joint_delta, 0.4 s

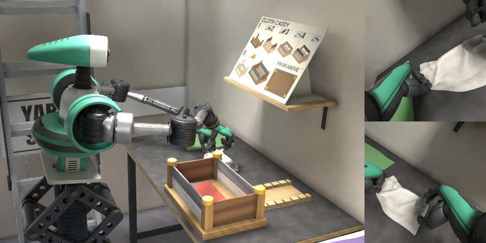R joints 91 19 -92 75 -126 62 -111, 637 8 905, 0 11 -99, 100 -1 0, 40, tips 15 19 125, 24 74 125, 6 74 126, -10 40 66, -21 39 60. L joints 83 41 -95 79 52 -44 57, 649 179 816, 3 -9 -100, -100 0 -3, 6, tips 14 -40 126, 24 -47 125, 7 -75 125, -10 -40 66, -22 -39 60. Torso joints 243. Base. Camera -215 -1569 1660, 37 87 -34, 92 -38 2

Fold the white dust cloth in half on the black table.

R500499500499500500499501t500500500i500500500m500500500r500500500l500500500 L496499499497496504502495t506455475i492519490m499522493r500500496l502500496 B500500500
